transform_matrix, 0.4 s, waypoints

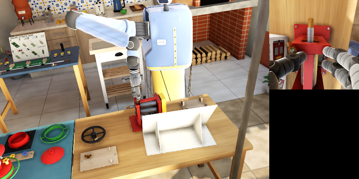R 629 -239 214, 0 0 -100, -97 -24 0, 32, tips 0 -27 176, 15 27 179, -15 28 178. Base. Camera 1887 -82 1039, -85 -11 -52, -7 99 -11
matrix: 0.242 -0.970 0.003 0.629 -0.970 -0.242 -0.003 -0.239 0.004 -0.002 -1.000 0.214; gripper: 0.032; thumb: 0.000 -0.027 0.176; index: 0.015 0.027 0.179; middle: -0.015 0.028 0.178
base: 0.000 0.000 0.000

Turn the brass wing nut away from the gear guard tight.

matrix: 0.357 -0.934 0.003 0.667 -0.934 -0.357 -0.004 -0.235 0.005 -0.001 -1.000 0.213; gripper: 0.033; thumb: 0.000 -0.028 0.176; index: 0.015 0.027 0.178
